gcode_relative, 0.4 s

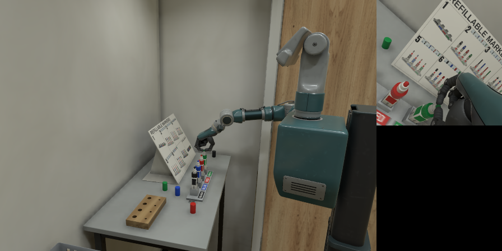R 543 -367 130, 5 -5 -100, 97 25 3, 0, tips 18 35 105, 21 54 107, 6 45 63, -10 43 56, -21 42 51. Base. Camera 1 799 617, 46 -85 -26, -88 -48 1

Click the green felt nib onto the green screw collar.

G91 G1 X0.7 Y-0.6 Z4.0 A0.0 B0.0 C0.0 S4.2
M100 (thumb) 0.1 -6.0 0.3
M100 (index) 0.2 4.7 0.5
